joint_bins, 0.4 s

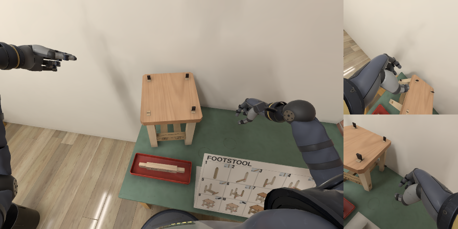R joints -18 37 23 123 48 -69 21, 424 -373 307, 10 29 -95, 98 -20 4, 11, tips 15 29 124, 15 65 126, 7 44 74, -10 40 66, -22 39 60. L joints 44 26 -8 94 52 -82 77, 661 201 524, 22 -86 -46, -83 -41 38, 37, tips 15 -11 125, 15 -82 125, 6 -43 74, -10 -40 66, -21 -39 59. Torso joints 880. Base. Head -14 54. Camera 122 -17 842, 58 -14 -80, -24 -97 0

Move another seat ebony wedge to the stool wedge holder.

184 120 66 137 82 95 172 28 128 128 128 128 128 128 128 128 128 128 128 128 128 128 128 128 128 128 128 128 128 128 98 128 128 128 128 128 128 128 128 128 128 128 128 128 128 128 128 128 128 128 128 128
